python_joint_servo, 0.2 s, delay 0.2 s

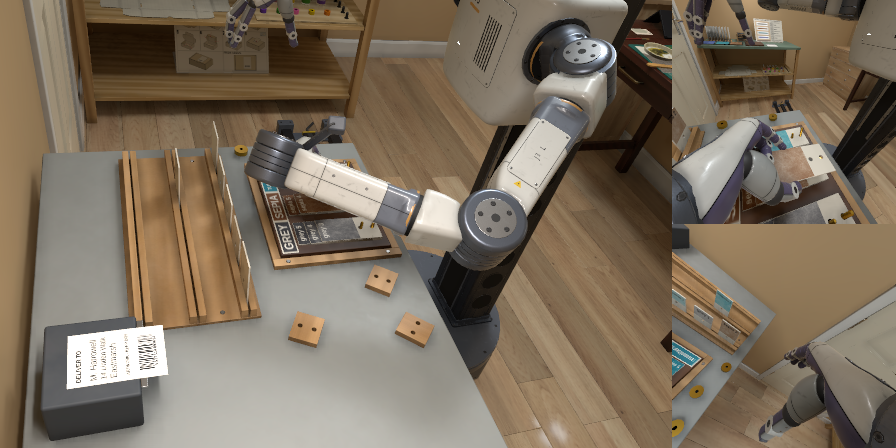R joints 92 41 -79 120 -118 92 -105, 520 -115 192, 0 0 -100, 100 0 0, 96, tips 15 -12 123, 21 106 124, 4 106 125, -13 107 122, -28 104 102. L joints 60 39 -61 80 119 -98 -37, 449 154 62, -64 0 -77, 2 100 -2, 34, tips 15 -11 124, 15 -76 126, 6 -44 67, -10 -42 59, -22 -41 54. Torso joints 638. Camera 799 936 731, -33 -67 -67, -94 29 17
right.servo_j([1.613, 0.722, -1.375, 2.091, -2.063, 1.602, -1.825])
right.gripper.move(0.096)
right.move_thumb(0.015, -0.012, 0.123)
right.move_index(0.021, 0.106, 0.124)
right.move_middle(0.004, 0.106, 0.125)
right.move_ring(-0.013, 0.107, 0.122)
right.move_little(-0.028, 0.104, 0.102)
left.servo_j([1.043, 0.677, -1.056, 1.400, 2.079, -1.712, -0.643])
left.gripper.move(0.034)
left.move_thumb(0.015, -0.011, 0.124)
left.move_index(0.015, -0.076, 0.126)
left.move_middle(0.006, -0.044, 0.067)
left.move_ring(-0.010, -0.042, 0.059)
left.move_little(-0.022, -0.041, 0.054)
torso.move(0.638)

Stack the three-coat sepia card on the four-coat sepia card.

left.servo_j([1.029, 0.676, -1.059, 1.391, 2.069, -1.707, -0.661])
left.gripper.move(0.019)
left.move_thumb(0.015, -0.017, 0.124)
left.move_index(0.016, -0.070, 0.125)
left.move_little(-0.021, -0.041, 0.054)
